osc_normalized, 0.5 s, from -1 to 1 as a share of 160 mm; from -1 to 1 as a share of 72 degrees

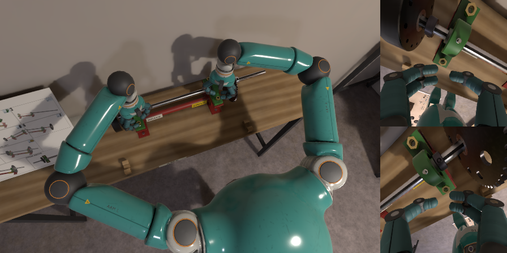R 504 -70 131, -1 2 -100, -53 -85 -1, 19, tips 0 -19 129, 12 18 131, -12 17 131. L 503 255 130, 0 -1 -100, 39 -92 1, 19, tips 0 19 130, 12 -17 131, -12 -17 131. Base. Camera 111 209 841, 39 -16 -91, -36 -93 1

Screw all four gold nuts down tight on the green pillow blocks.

[-0.003, -0.011, 0.106, 0.000, 0.000, 0.000, 0.71, 0.000, 0.000, 0.000, 0.000, 0.000, 0.000, 0.000, 0.000, 0.000, -0.019, 0.021, 0.098, 0.000, 0.000, 0.000, 0.69, 0.000, 0.000, 0.000, 0.000, 0.000, 0.000, 0.000, 0.000, 0.000, 0.000, 0.000, 0.000]
